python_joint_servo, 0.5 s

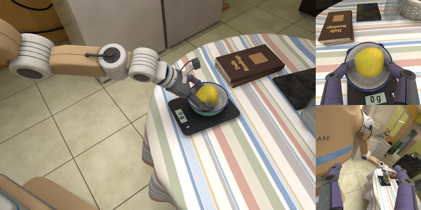R joints 101 27 -91 109 -15 39 152, 260 71 1101, -47 83 -29, 73 56 40, 126, tips 0 -74 146, 0 74 147. L joints 8 25 20 73 -6 -45 120, 452 633 680, 54 45 -71, 64 -77 0, 62, tips 0 41 146, 0 -38 146. Torso joints 431. Camera 600 183 1228, -37 51 -78, 87 48 -10
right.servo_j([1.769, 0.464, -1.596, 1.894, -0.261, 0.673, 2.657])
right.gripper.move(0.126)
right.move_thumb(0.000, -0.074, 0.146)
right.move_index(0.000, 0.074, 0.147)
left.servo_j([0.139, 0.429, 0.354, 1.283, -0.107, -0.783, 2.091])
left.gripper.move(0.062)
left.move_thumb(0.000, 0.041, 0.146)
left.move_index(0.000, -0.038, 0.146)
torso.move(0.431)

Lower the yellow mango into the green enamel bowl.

right.servo_j([1.768, 0.464, -1.597, 1.892, -0.261, 0.674, 2.656])
left.servo_j([0.145, 0.426, 0.348, 1.249, -0.096, -0.753, 2.084])
left.gripper.move(0.047)
left.move_thumb(0.000, 0.024, 0.143)
left.move_index(0.000, -0.011, 0.140)
